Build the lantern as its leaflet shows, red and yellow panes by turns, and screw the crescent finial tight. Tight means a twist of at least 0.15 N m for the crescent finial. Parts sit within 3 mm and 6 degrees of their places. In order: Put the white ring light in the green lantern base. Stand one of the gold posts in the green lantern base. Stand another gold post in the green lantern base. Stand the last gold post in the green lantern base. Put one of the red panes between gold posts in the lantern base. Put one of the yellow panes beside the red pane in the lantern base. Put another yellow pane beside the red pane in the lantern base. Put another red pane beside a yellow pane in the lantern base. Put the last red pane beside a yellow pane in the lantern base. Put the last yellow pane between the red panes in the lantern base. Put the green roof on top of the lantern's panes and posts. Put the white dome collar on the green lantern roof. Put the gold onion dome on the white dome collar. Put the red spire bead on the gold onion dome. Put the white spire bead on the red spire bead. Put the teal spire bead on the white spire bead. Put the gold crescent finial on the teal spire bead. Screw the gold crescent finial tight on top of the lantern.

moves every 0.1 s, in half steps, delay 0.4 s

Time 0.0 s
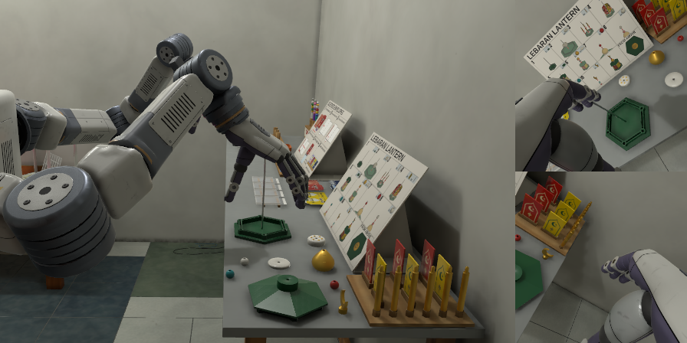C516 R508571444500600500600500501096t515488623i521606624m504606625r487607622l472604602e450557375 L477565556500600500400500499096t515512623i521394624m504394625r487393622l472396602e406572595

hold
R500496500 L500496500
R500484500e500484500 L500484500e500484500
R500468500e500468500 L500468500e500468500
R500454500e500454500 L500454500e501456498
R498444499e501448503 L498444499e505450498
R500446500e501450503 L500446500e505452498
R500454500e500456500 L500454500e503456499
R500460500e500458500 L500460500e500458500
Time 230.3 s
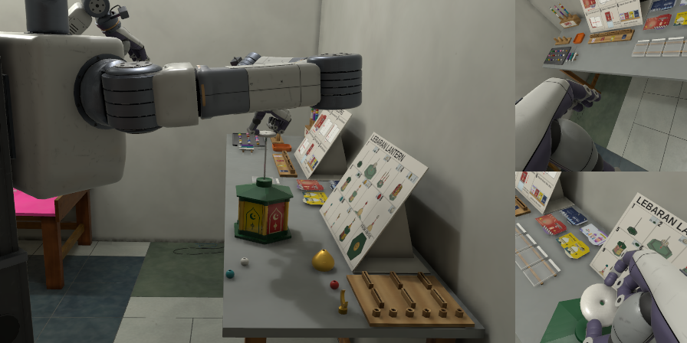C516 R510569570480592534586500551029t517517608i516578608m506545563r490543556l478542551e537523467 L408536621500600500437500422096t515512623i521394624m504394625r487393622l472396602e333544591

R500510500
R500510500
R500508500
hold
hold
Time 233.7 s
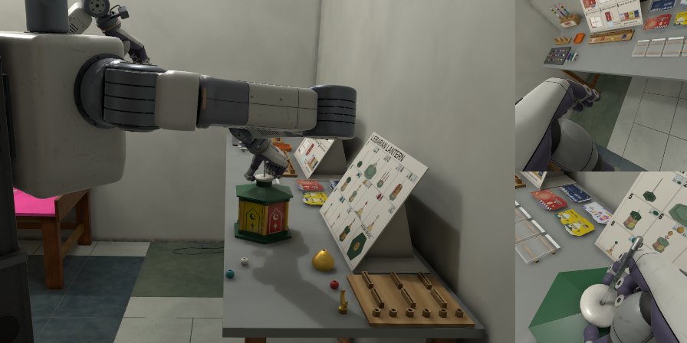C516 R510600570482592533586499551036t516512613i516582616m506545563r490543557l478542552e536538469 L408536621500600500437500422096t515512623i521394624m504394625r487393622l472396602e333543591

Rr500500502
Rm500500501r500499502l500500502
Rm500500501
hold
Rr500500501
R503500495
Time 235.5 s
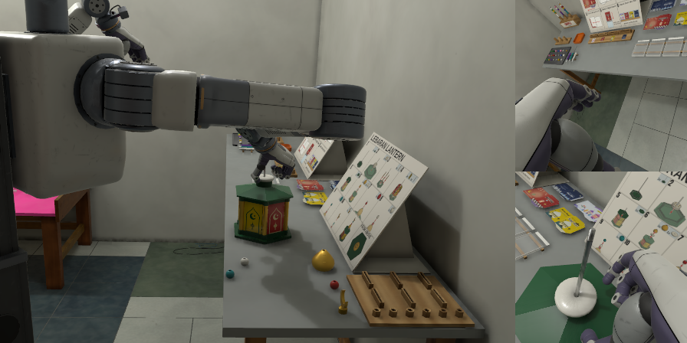C516 R514597562482593533586499551040t515508617i515585618m506543574r490541566l478540559e538537461 L408536621500600500437500422096t515512623i521394624m504394625r487393622l472396602e333543591

Rt498485505i501517504
Rt499488502i501509501
Rt503493500i500505500
Rt501496500
hold
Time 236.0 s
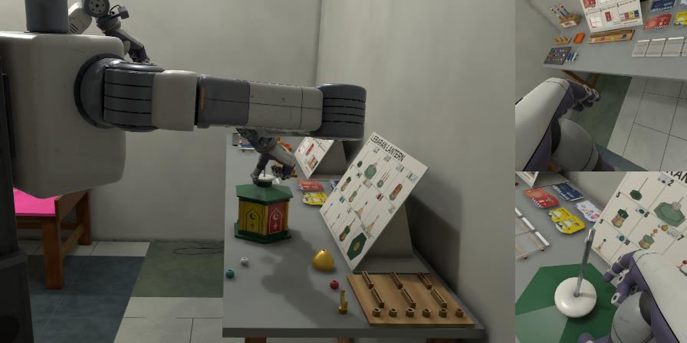C516 R514597562482593533586499551052t515501621i514594623m506543574r490541566l478540559e538537461 L408536621500600500437500422096t515512623i521394624m504394625r487393622l472396602e333543591

hold
hold
hold
hold
R511504483t500504502i500495502
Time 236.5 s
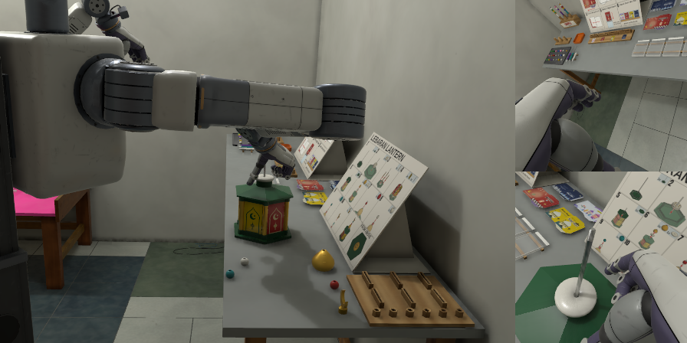C516 R514597562482593533586499551072t515488623i515606624m506543574r490541566l478540559e538537461 L408536621500600500437500422096t515512623i521394624m504394625r487393622l472396602e333543591

R524510468501500503500t500508502i500490502e506496463
R530514457
R532514454504500502500t500511500i500489500
R532516454t500509500i500496500
R534518454504500502500i500496500
R540524447503500504500t500495499i500497500
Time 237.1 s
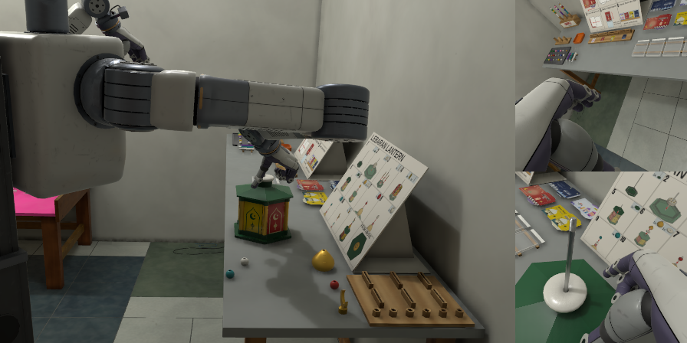C516 R516598559482593533586499551066t515491624i515601625m506543574r490541566l478540559e539536457 L408536621500600500437500422096t515512623i521394624m504394625r487393622l472396602e333543591

R547528434503500504500t500503501i500488500m500500498r500500498l501500499e497502421
R555534423505500503500t500504500i500498500m500501500r500499500l501500500e492500409
R560540419507500504500t500514500i500493501m500500498r500500498l500500499e487502407
R563548416506500506500t500500499i500505500m500500501r500500501l500500501
R564548419506500506500t500497499
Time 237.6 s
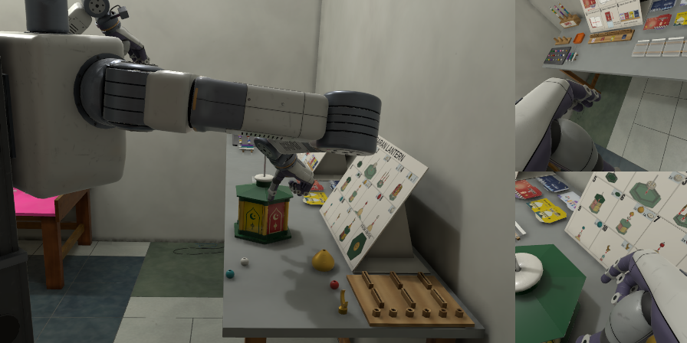C516 R526603546480591535586499551051t515500625i515589626m506543574r490541566l478540559e540538442 L408536621500600500437500422096t515512623i521394624m504394625r487393622l472396602e333543591

R560548423508500506500
R553546431507500504500
R536544454505500503500
R519540476
R506526492
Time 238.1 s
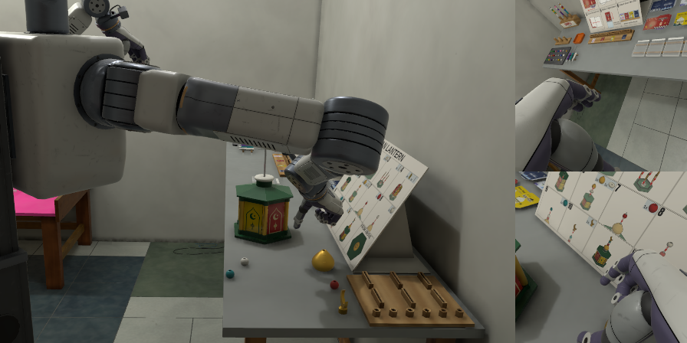C516 R541614525476588540586500551045t515505624i515588626m506543574r490540566l479539559e537539419 L408536621500600500437500422096t515512623i521394624m504394625r487393622l472396602e333544591

hold
hold
hold
R502512501
R503528504t500502501
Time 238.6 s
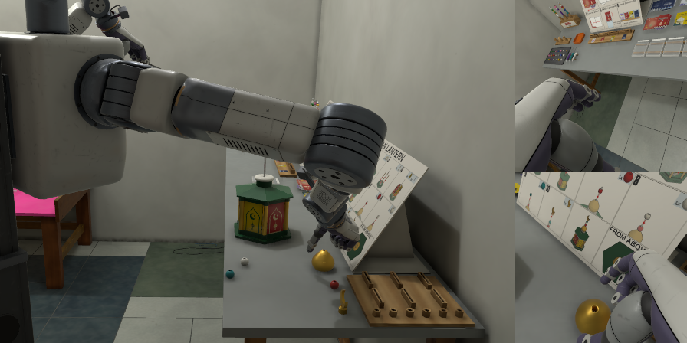C516 R548623517474587543586500551047t515504624i515589626m506543574r490540566l479539559e534541412 L408536621500600500437500422096t515512623i521394624m504394625r487393622l472396602e333544591

R501538503t500501501
R499538502502500501500t500502500
R500536500t500506500i500496500m500500499r500500499l500500499e502514513
R500530500t500500499i500499500m500500501r500499500l500499500
R502516501t500504500i500494500m500500499r500500499
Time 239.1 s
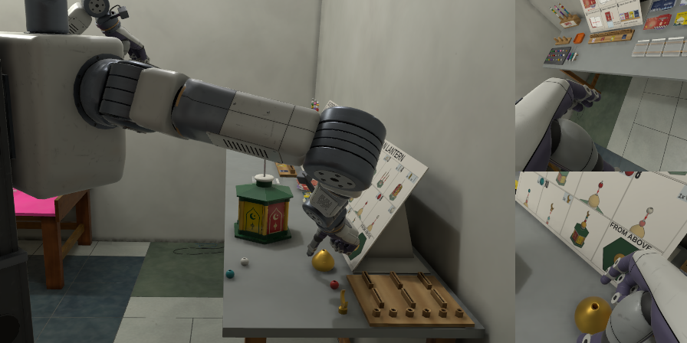C516 R548626517475587543586500551046t515504624i515589626m506543574r490540566l479539559e534542413 L408536621500600500437500422096t515512623i521394624m504394625r487393622l472396602e333544591

R500508500t500497500i500501500m500500501r500500501l500500501
hold
Rt500504500i500496500
Rt500504500i500497500
Ri500497500
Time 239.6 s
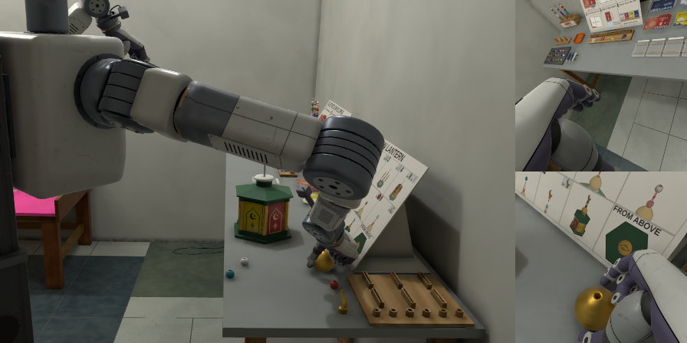C516 R548634517474586543586500551040t515508624i515585626m506543574r490540566l479539559e535546416 L408536621500600500437500422096t515512623i521394624m504394625r487393622l472396602e333543591

Rt500504500i500496500r500500499
hold
Ri500496500
Rt500499500
Rt500506499i500492499m500500499l501500499
Rt500514498i501485497m500500497r500500497l501500497
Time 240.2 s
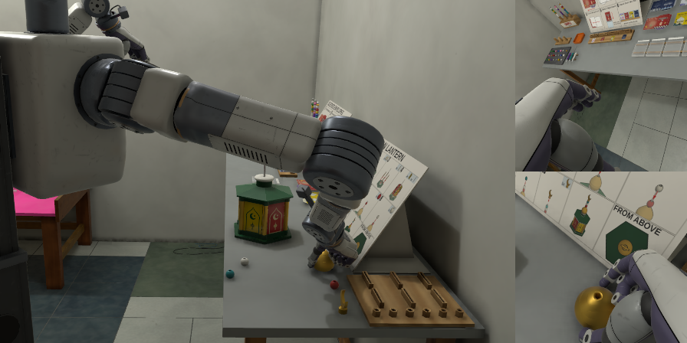C516 R548634517474586543586500551036t515511625i515582626m506543575r490540567l478539560e535546416 L408536621500600500437500422096t515512623i521394624m504394625r487393622l472396602e333543591

Rt501521497i502480496
Rm500500497r500500497l501500497
Rt501523496i502480496m500500497r500500497l501500497
Rm500500497
Rm500500497r500500497l500500498
Rm500500497r500500497l500500498
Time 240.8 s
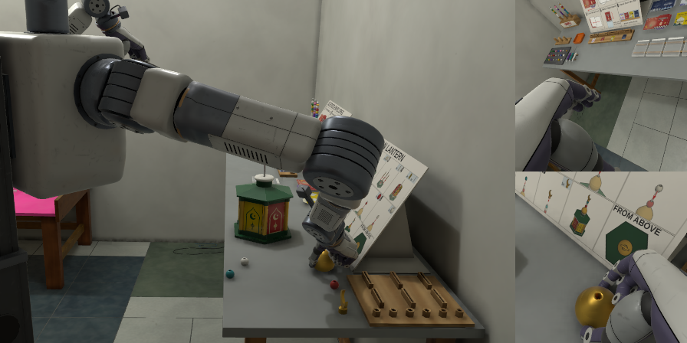C516 R548634517474586543586500551031t515514624i515577625m506544572r490540563l479539557e535546416 L408536621500600500437500422096t515512623i521394624m504394625r487393622l472396602e333543591

hold
R501490498t501522496m500500497r500501498l500501498
R500474500
R495458504m500500497r499501499
R487448516
R477436531m500501498r500501499l500501499
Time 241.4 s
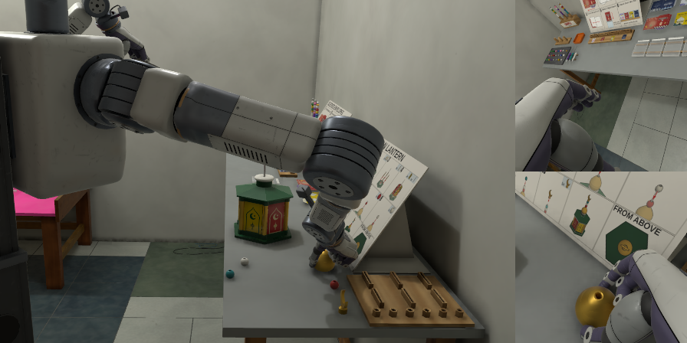C516 R548634517474586543586500551031t515514624i514577625m506544567r491540559l479539553e535546416 L408536621500600500437500422096t515512623i521394624m504394625r487393622l472396602e333543591

R467424544
R460414553
R455410558r499501499
R455412558e513474534
R454410560e514474546
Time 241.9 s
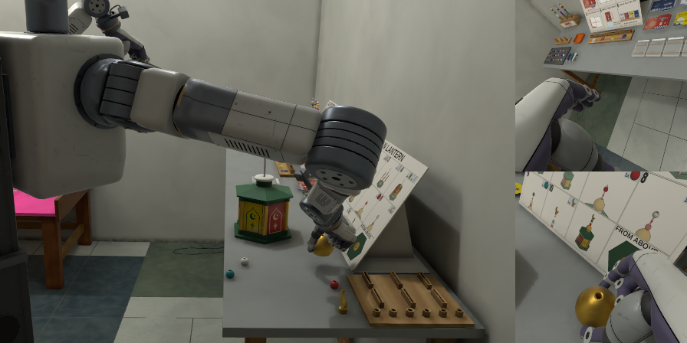C516 R546623520474586544586500551031t515514624i514577625m506544563r490541557l479541552e535541415 L408536621500600500437500422096t515512623i521394624m504394625r487393622l472396602e333543591

R456410560e514474551
R456410560e513472557
R458412561
R458412561
R458412561
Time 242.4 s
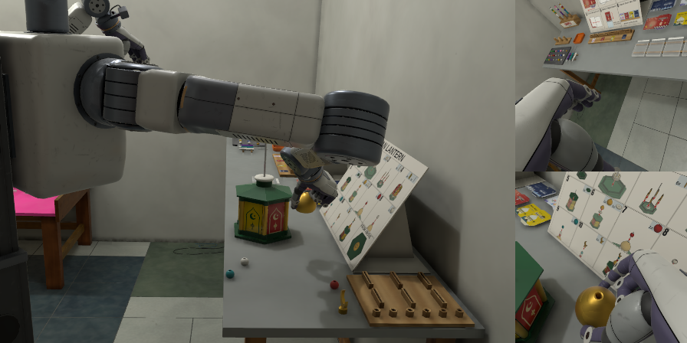C516 R536603533474586543586500551031t515514624i514577625m506545563r490542556l478541551e538536422 L408536621500600500437500422096t515512623i521394624m504394625r487393622l472396602e333543591

R460412562
R460414562e498458576
R462422559e494454570
R462438554
R464468551
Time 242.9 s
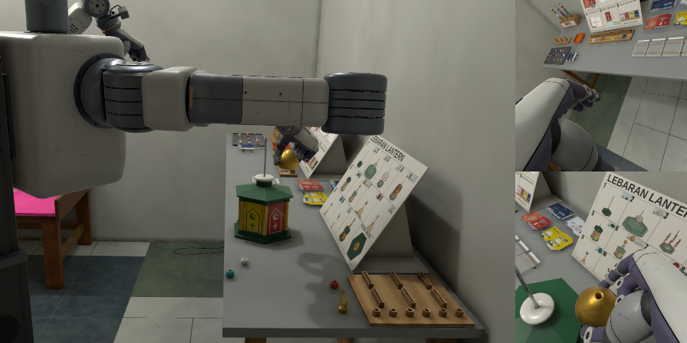C516 R524578550474586543586500551031t515514624i514577625m506545563r490542556l478541551e540528437 L408536621500600500437500422096t515512623i521394624m504394625r487393622l472396602e333543591

R470494543
R480518528
R491522513
R495514504
hold
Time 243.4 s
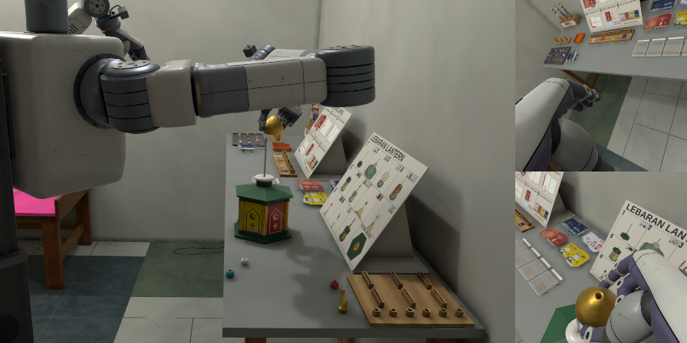C516 R514561565474586543586500551031t515514624i514577625m506545563r490542556l478541551e539519455 L408536621500600500437500422096t515512623i521394624m504394625r487393622l472396602e333543591

hold
hold
R500502500
R500506500
R499508502
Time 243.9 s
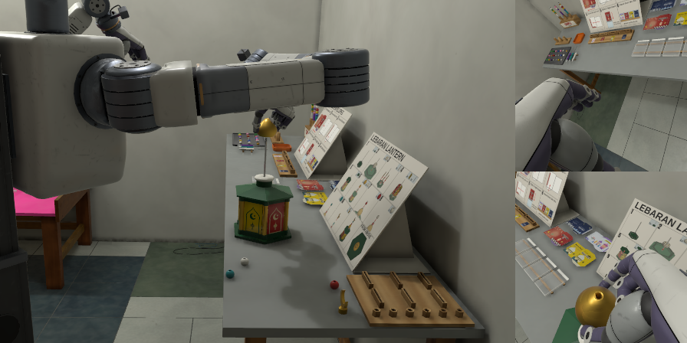C516 R511564569474586543586500551031t515514624i514577625m506545563r490542556l478541551e538521460 L408536621500600500437500422096t515512623i521394624m504394625r487393622l472396602e333543591

R499510502501500503500
R499510502
R502510501
R500510500
R500510500
R500508500t500522496i503480496r500501499
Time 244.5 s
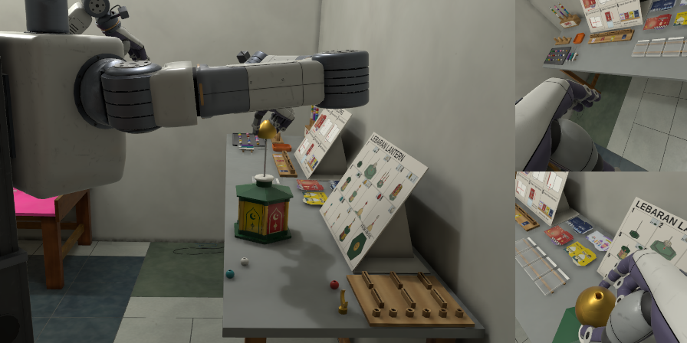C516 R511565569474586543586500551031t515514624i514577625m506545563r490542556l478541551e538522460 L408536621500600500437500422096t515512623i521394624m504394625r487393622l472396602e333543591

hold
hold
hold
R498516499
R498536499e500514504
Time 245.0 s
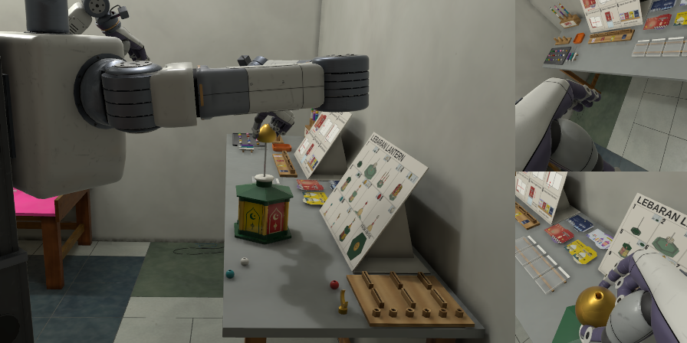C516 R511568569473586544586501551031t515514624i515577625m506545563r490542556l478541551e538523460 L408536621500600500437500422096t515512623i521394624m504394625r487393622l472396602e333543591

R499560497501500498500e501524503
R500574500e503536504
R498582499503500499500e501542503 Le500500500
R498576499
R499560497t503521496
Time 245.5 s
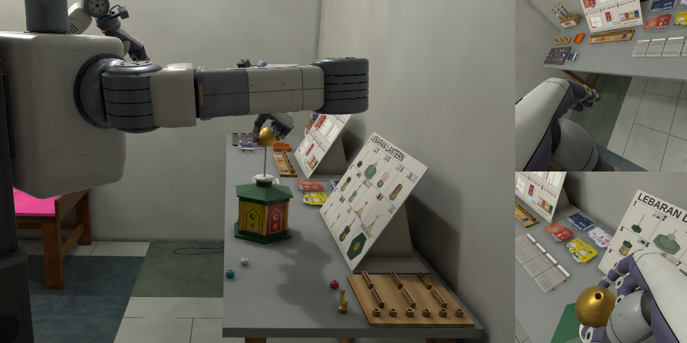C516 R511571569473586544586501551031t514514624i515577625m506545563r490543556l478541551e539525460 L408536621500600500437500422096t515512623i521394624m504394625r487393622l472396602e333543591

R500538500
R501524498
R501514498
hold
hold
